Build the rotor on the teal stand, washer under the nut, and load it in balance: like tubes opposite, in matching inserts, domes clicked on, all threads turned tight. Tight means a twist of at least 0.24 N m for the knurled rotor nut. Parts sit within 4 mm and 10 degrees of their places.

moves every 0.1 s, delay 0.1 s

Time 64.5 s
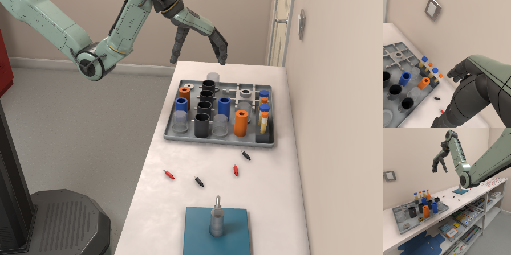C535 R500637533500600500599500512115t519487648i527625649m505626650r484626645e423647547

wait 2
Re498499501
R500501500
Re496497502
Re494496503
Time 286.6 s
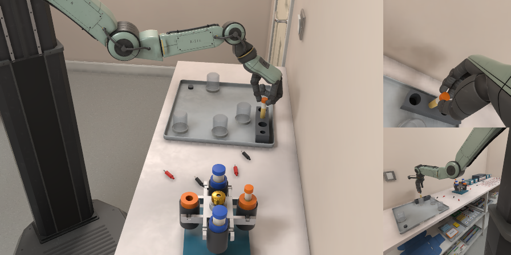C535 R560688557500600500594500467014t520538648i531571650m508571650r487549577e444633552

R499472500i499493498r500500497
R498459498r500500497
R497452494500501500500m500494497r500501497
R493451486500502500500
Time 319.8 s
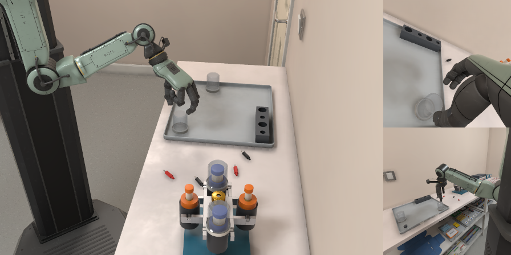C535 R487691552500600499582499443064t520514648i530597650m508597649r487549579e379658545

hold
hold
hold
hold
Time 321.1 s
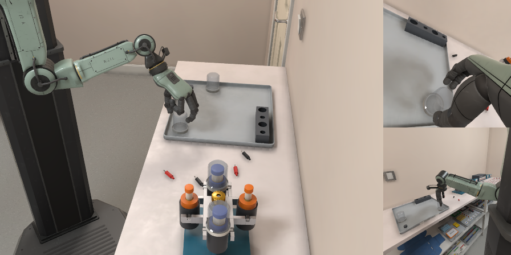C535 R487700553500600500583500444063t520515648i530597650m508597649r487549579e377658544

Rt500502500i500498500m500499500
Rt500505500i500495500m500495500
hold
Rt500505500i500495500m500495500
Rt500504500i500495500m500496500
Ri500495500m500496500
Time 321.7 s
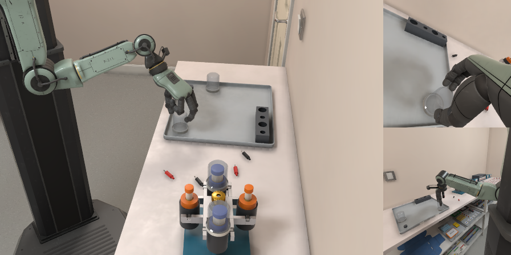C535 R487700553500600500583500444051t520521648i530591650m508591649r487549579e377658544

Rt499503500i500496500m500496500
Rt499504500i500496500m500496500
Rt500500501i501500500m500501500
Rt502516497i499493498m500493498r500500499
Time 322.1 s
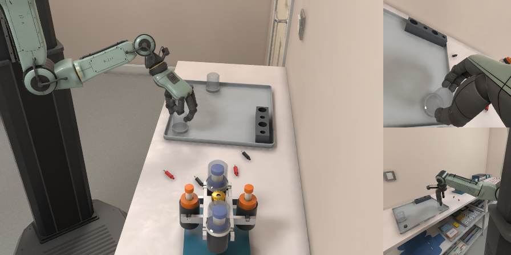C535 R487700553500600500583500444047t519522649i531587650m508588650r487549579e377658544

Rt503533491i498485496m499485495r500500496
Rt505544485i498478495m499479493
R500498500t504542486i498478495r500500496
R500488499t504543485i497476494m499477492r500500497
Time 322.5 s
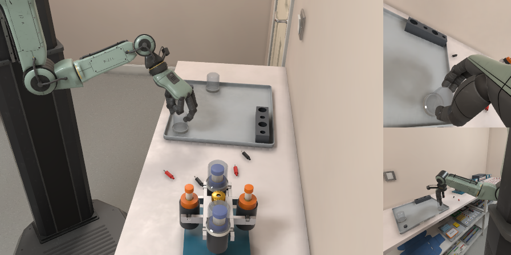C535 R487700553500600500583500444043t520525648i531587650m508588649r487549576e377658544

R502477496500501500500r500500497
R505467487500502500500r500501497
R509461478500504501500
R512461470500505501500r500501497
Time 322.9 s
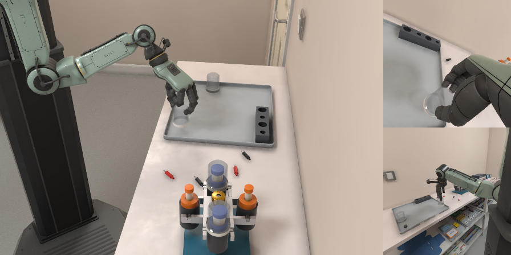C535 R488689549500600500581500442043t520525648i530586650m507587649r487549572e380658545

R514465464499506500500
R515470460499507500500m500479493r500501497
R516473458500507500500
R517476456499508500500
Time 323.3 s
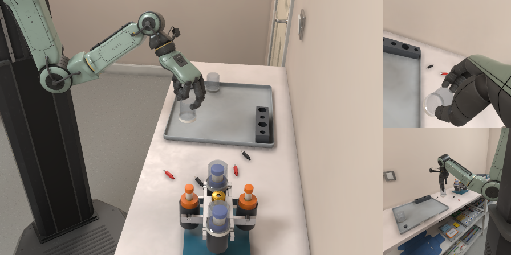C535 R495673531500600501575500433043t520525648i530586650m507587649r487551568e394657545

R518478455499508500500
R518480455499508500500
R517482454499508500500
R517483453499508500500
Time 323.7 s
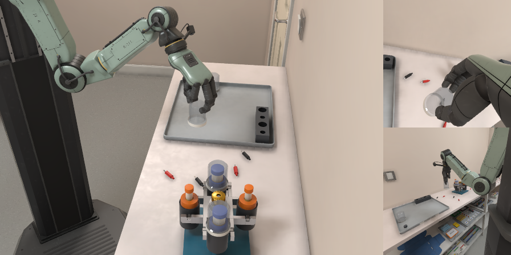C535 R502665513500600500567500426043t519525648i530586650m507587649r487551568e405655541

R518484453499508500500
R518485453499508500500
R518486453499508500500
R518486453499508500500
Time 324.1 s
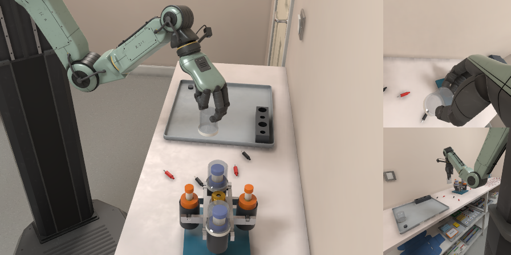C535 R509658492499600500558501418043t519525648i530586650m507587649r487551568e418649534

R519485453499508499500
R519485453499508499500
R518486453500508499500
R518486453500509499500
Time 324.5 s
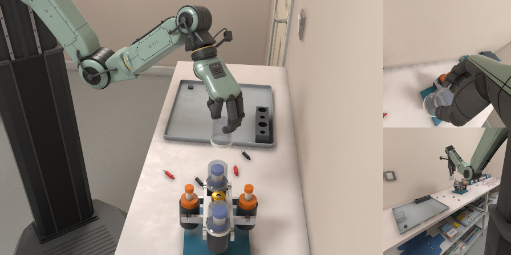C535 R517652471499600500547501412043t520525648i530586650m507587649r487551568e430641524

R518487453499509500500
R519488453499508500500
R519492453499508499500
R518501456499507499500
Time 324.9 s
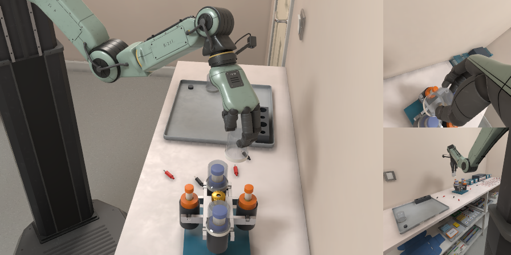C535 R525646450499600501535501406043t520525648i530586650m507587649r487551568e441629512

R515510463499506499500
R509517476499504499500
R505520489498502499500
R502513498498501499500
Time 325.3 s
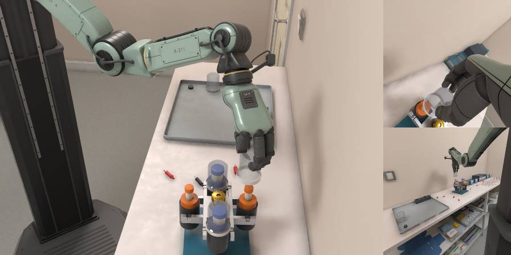C535 R530652435499600500528501404043t520525648i530586650m507587649r487551568e446620504

R501505502
hold
hold
R500509500t505549481i498474492m500476491r500501500
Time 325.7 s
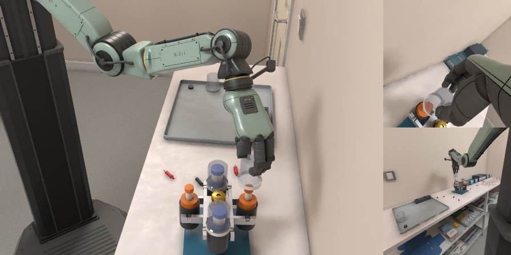C535 R530653435500600499527500404043t520525648i530586650m507587649r487551568e446620504

R500519500t505553478i497471491m500474490
R500529501t506553477m500473489
R500533501t506554477
R500531500500500499500
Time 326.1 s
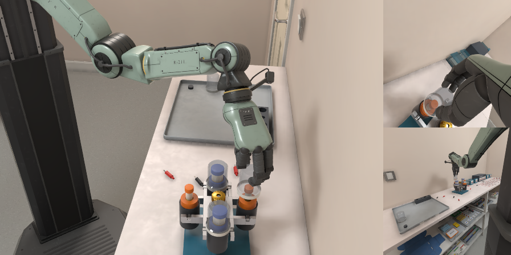C535 R530663435499600500527500404042t519525648i530586650m508587649r487552568e445622505

R500525500
R500520500
R500516500
R500514500500500500500
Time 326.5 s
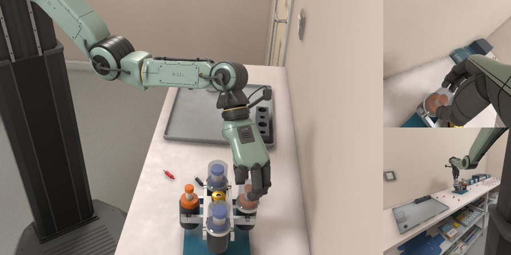C535 R531673435501600499527499404042t518525648i530586650m508587649r487552568e443624506

R499521501
R499526500
R499530500
R499531501
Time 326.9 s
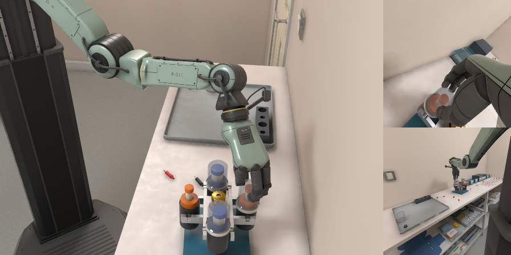C535 R531674435502600499527498404042t518525648i530585649m508586649r487552568e444623506

hold
hold
R498523501
R497516501
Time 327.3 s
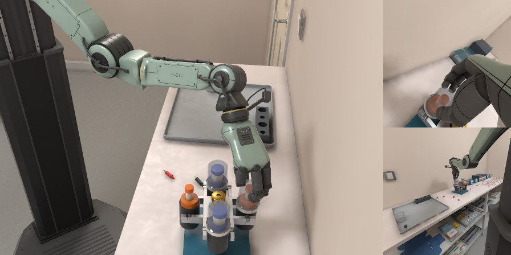C535 R531674435502600498527498404042t518524648i530585649m508586648r487552568e444623506

R498510501
R498504501
R498499501
R498494500
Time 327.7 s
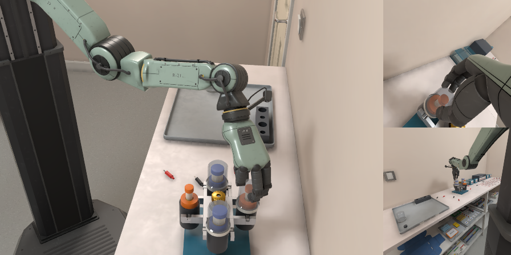C535 R531674435501600499527499404042t518524649i530585649m508586648r487552568e443624506

R498494500
hold
hold
hold
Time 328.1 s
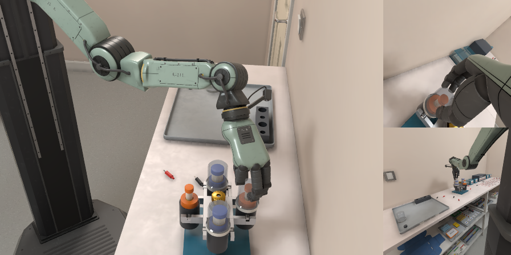C535 R530673435501600499527499404042t518524649i530585649m508586649r487552568e443624506

R500500501t505543485i498479494m499480493
R500503501t502516497i499493498m500493498
Rt500499500i499500500m501500500
Ri500501500m500501500
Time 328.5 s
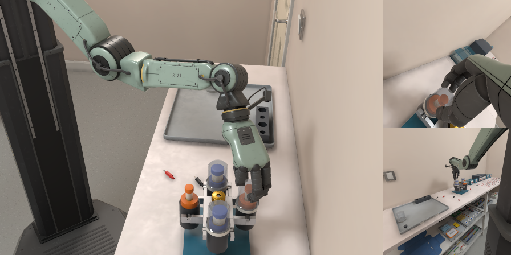C535 R530673435501600499527499404045t518522649i531586649m508587649r487552568e443624506

Ri500501500
Rt500500499m500501500
Rt500498500i500502500m500502500
R499498501t501494499i500507500m500507500r500499503
R499488503t501492500i500512500m500512500r500498507
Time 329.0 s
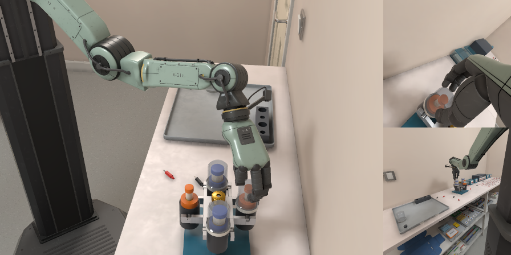C535 R530673435500600500527500404052t518519648i531590649m508591649r487551568e443624506

R499478507500499500500t501494500r500497508
R499475520500496500500t501498501i500504501m500504501r500498507
R498479535501494500500i500499501m500499501r500499505
R497488546501492500500t501501500i500498500m500497500
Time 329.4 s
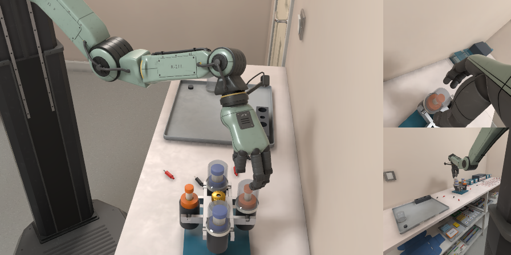C535 R530664441501600500531499405067t519513649i531599650m508600650r487548577e442626508

R496498551500491501500t500501500
R496506553500491501500t500501500r500500501
R497509553501491501500
R496510553501491500500
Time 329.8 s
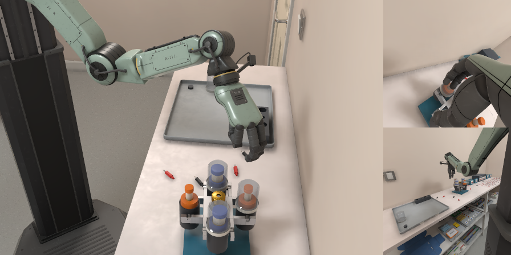C535 R528664466500600500545499411064t520515649i531597650m508598649r487548580e435637521

R496509553500491500500
R496509553500490501500
R497509553501490501500
R497510552501491500500
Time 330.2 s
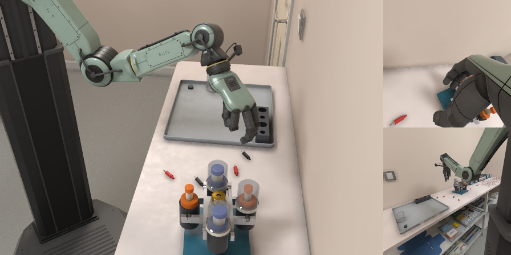C535 R527668490500600499557499418063t520515649i531597650m508598649r487548580e429643531

R496510552501491500500
R496509552501491500500
R496509552501491500500
R496509552501491500500
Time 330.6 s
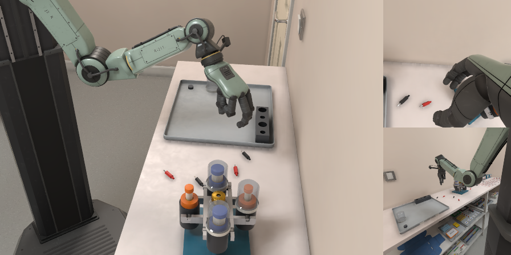C535 R526672510501600499566499425063t520515649i531597650m508598649r487548580e424647538

R496509552501491501500
R497509552501491501500
R497509551500491500500
R496508552500491500500
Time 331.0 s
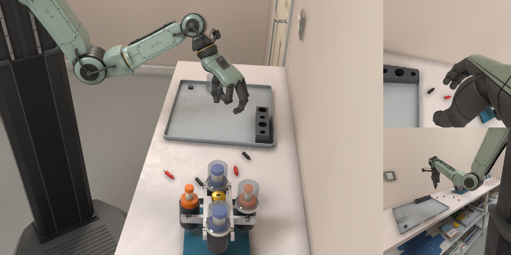C535 R525676533500600500576500435063t520515649i531597650m508598649r487548580e419649545

R496508552501491500500
R496509552501491500500
R496509551501491500500
R496509551501491500500
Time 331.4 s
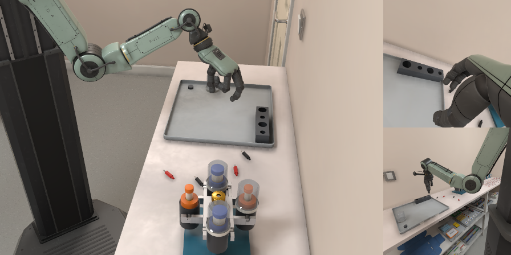C535 R523680556500600499584499446063t520515649i531597650m508598649r487548580e416650551

R496509552501491500500
R497508552501490500500
R497508552501490500500
R496508552501491500500
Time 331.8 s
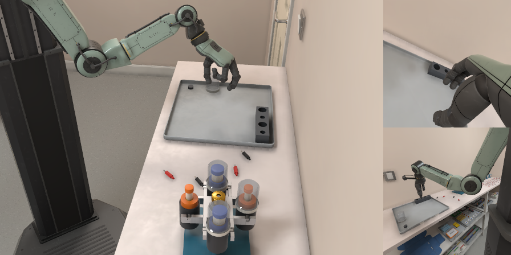C535 R522684582500600500592500460063t520515649i531597650m508598649r487548580e415650559

R496509552501491500500
R496509551500491500500
R496508551500491500500
R496508550501491500500
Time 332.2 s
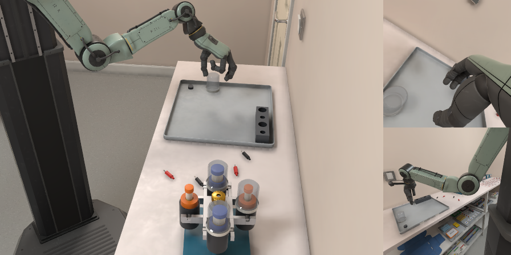C535 R520688605500600499596500473063t520515649i531597650m508598649r487548580e417647567

R497507547501492500500
R497506538501494500500
R498504526501495500500
R499502513
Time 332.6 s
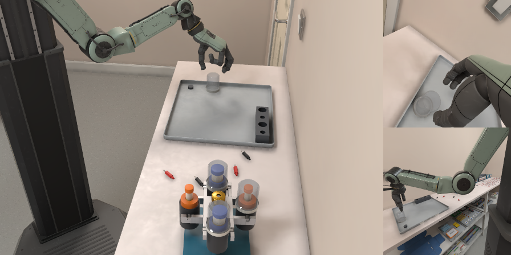C535 R519691622500600500599500483063t520515649i531597650m508598649r487548580e419645574

hold
hold
hold
R499505499
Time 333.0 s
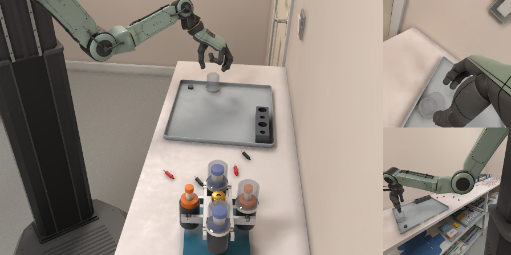C535 R519691623500600500599500484063t520515649i531597650m508598649r487548580e419644574

R499511500500500499500
R500516500
R500517500
R500515499
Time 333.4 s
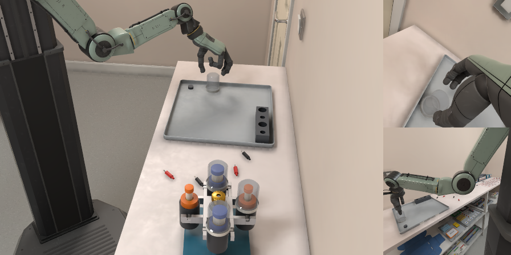C535 R519697623500600500599500484063t520515649i531597650m508598649r487548580e418645574

R500512500
R500507500
hold
hold
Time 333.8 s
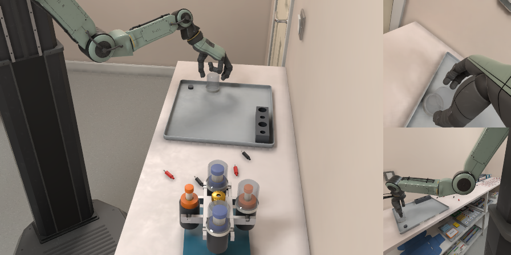C535 R519700623501600500599499484063t520515649i531597650m508598649r487548580e418645573

Rt500501500i500498500m500499500
Rt500505500i500495500m500496500
Rm500496500
Rt500504500i500495500m500496500
Rt500504500i500495500m500496500
Rt500504500i500495500m500496500
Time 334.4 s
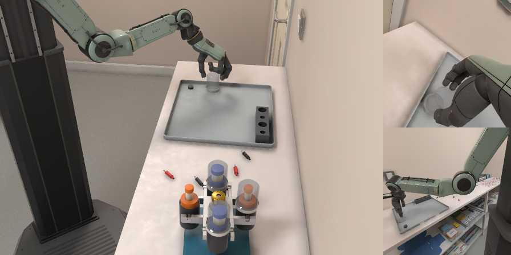C535 R519700623501600500599499484053t520520649i531591650m508593649r487548580e418645573

Rt500504500i500495500m500496500
Rt500499500i500501500m500496501
Rt500499500i500501500m500496501
Rm500495500
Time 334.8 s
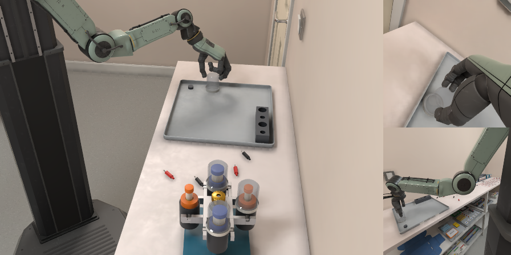C535 R519700623501600500599499484048t520521649i531588650m508589650r487548580e418645573

Rt501518497i499491499m500494498r500500498
Rt503535491i498483497m500487495r500500496
R499498500t504547484i498478494m499481492
R499488498t504544485m499480492r500500496
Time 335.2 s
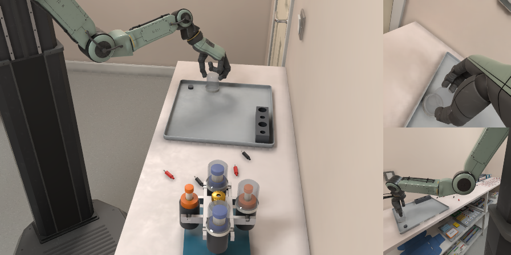C535 R519700623501600500599499484044t520524649i531587650m508587650r487548578e418645573

R499475494500501500500t504545484i497476493m499478491r500500497
R499464484500503500500m500478492r500500497
R497459474500504500500r500501497
R496462464500506501500
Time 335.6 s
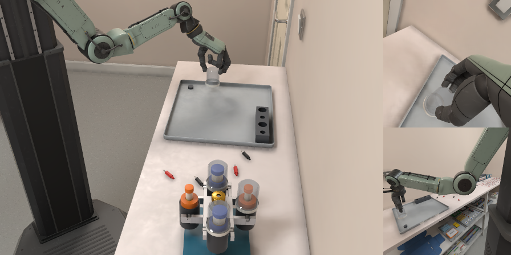C535 R518688618501600500598499481043t519525649i531586650m508586649r487548573e417646571

R495467456500508501500t505545484r500501497
R495472452499508501500
R494477450499508501500r500501497
R494480448499509500500
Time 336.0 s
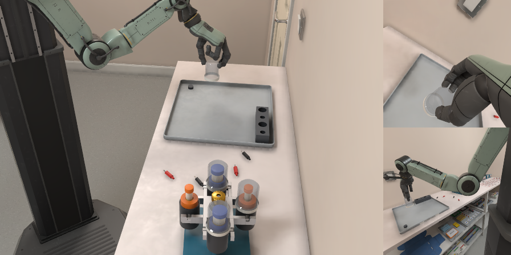C535 R516674599501600501596500470043t519525649i531586650m508586650r487550569e415649564

R493483446499510500500
R493485446499510501500r500502499
R494487445499510501500
R494488445499510500500
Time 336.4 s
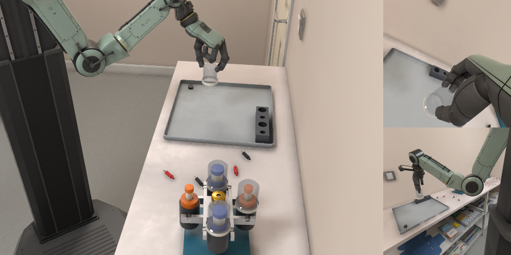C535 R513667576501600501590500457043t519525649i531586650m508586650r487551567e412651557

R494490445499509500500
R493491445499509501500
R493491445500510501500
R493493445500510500500
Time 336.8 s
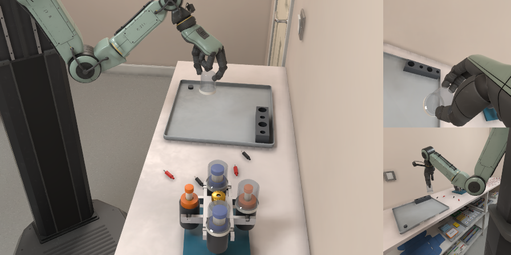C535 R509662552500600501583500445043t519525649i531586650m508586650r487552567e411652550

R494494445499510500500
R494494445499510501500
R494493445499510501500
R493494445499510500500
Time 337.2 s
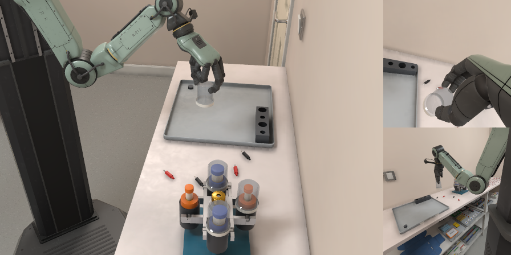C535 R506659528500600501574501433043t519525649i531586650m508586650r487552567e411652543

R493495445499510500500
R493495446499509500500
R494494446499509500500
R494494445499510500500
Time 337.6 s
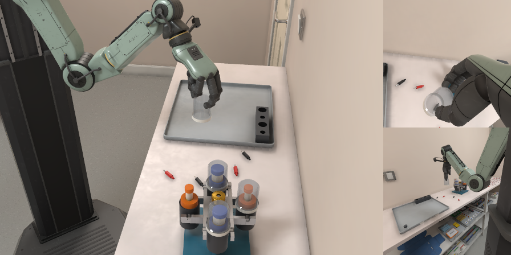C535 R503657507500600501565501424043t519525649i531586650m508586650r487552567e412652538

R494494445499510500500
R494494445499510500500
R493494446499510500500
R493495446499509500500
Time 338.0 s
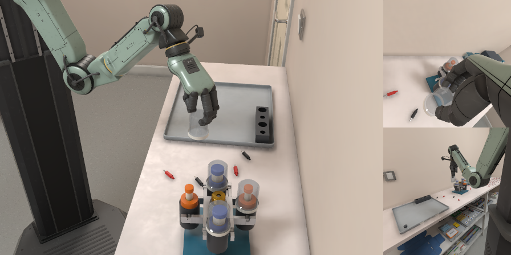C535 R500655483500600501553501415043t519525649i531586650m508586650r487552567e416649529

R494495446499509500500
R494494446499510500500
R493494446499510500500
R494495448499509500500
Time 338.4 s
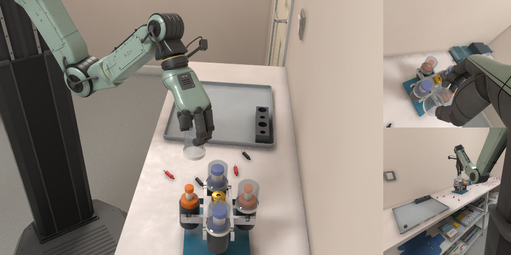C535 R497653459500600501540501408043t519525649i531586650m508586650r487552567e420645519

R494498452499508500500
R496503465499506500500
R498507479499504500500
R499506491
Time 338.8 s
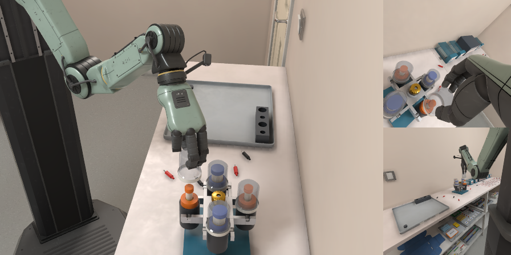C535 R494652438500600501529501404043t519525649i531586650m508586650r487552567e423640509

Rt505542486i498478494m499479493
Rt505538488i498480495m499481494
Rt504532491i498483496m500484495
R500502501t504537489i497481495m500482494
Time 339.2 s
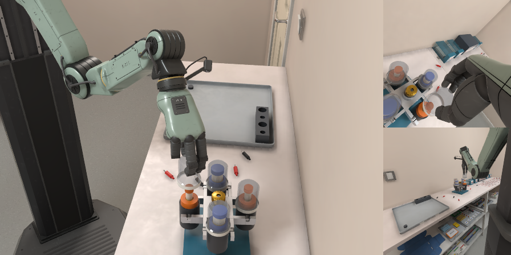C535 R494654436500600500528500404043t519525649i531586650m507586650r487552567e423640509

R500508501500500499500t504540487i497479495m500481493
R500516501500501498500t504541487
R500525501
R500531500499500499500i498478494m499480493
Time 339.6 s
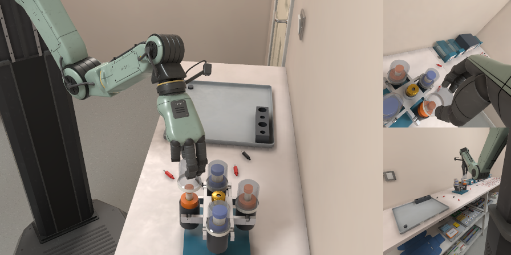C535 R494659436501600500527500404043t520525649i531587650m508586650r487552567e420643511

R499530500t505543485i498477493m499479492
R499525500
R500520500i497477494m500479492
R500516500t504541487i497479495m500481493
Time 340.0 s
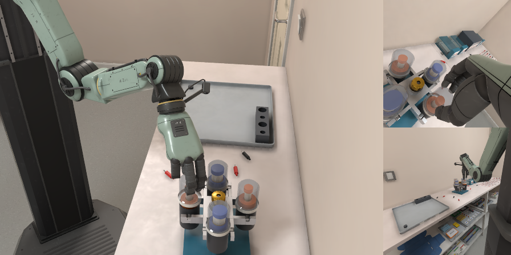C535 R494670436502600500527499404042t520525649i531586650m507586650r487552567e417645513

R500514500
R499517501t505543485i497477494m500479493
R499522500t505549481i497475492m500477491
R500526500t506553478i497472492m500475490
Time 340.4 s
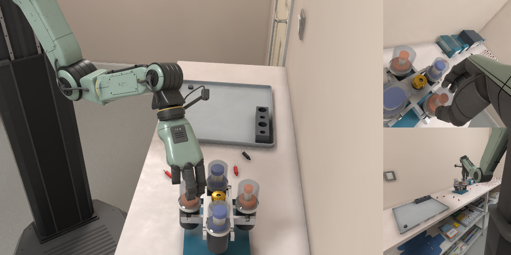C535 R494673436503600498527498404042t520525648i531586650m508586649r487552567e416646514

R500526501t506555476i497471491m499474489
hold
hold
R499516501
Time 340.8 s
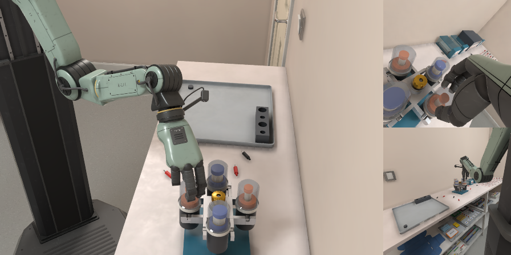C535 R494674436504600498527497404042t520524648i532585649m507585648r487552567e416646514

R499507501
R500500500
R500494501
R499493501
